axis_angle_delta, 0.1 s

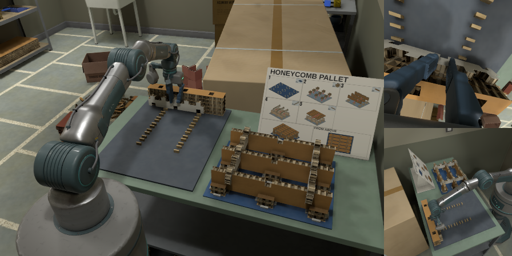R 789 -59 71, 1 0 -100, 14 99 0, 22. Base. Camera -500 -481 872, 79 20 -58, 22 -98 -5

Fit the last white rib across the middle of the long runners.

position: -0.4 0.0 2.0; gripper: 1.6
